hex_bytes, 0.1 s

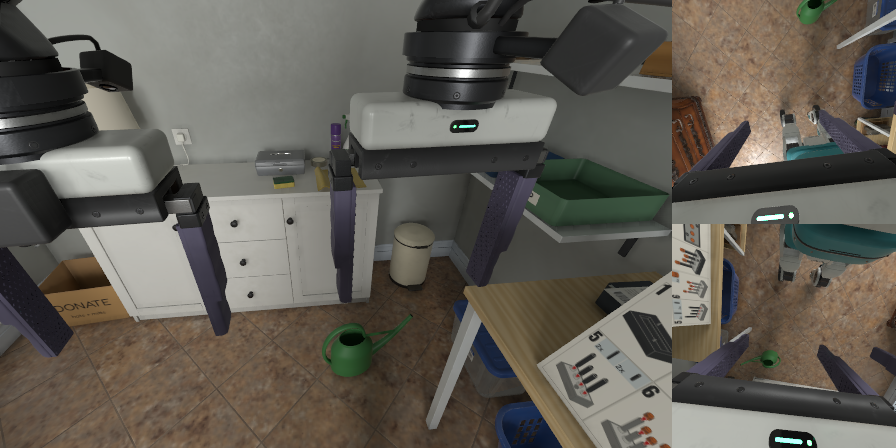R 77 197 209, 0 100 0, -99 0 -15, 128. L -175 215 165, 0 100 0, 99 0 15, 128. Base. Head -9 33. Camera 584, 0 54 84, 100 0 0

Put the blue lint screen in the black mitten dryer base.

8008008008008008000008018067FE800800800000886801781800800
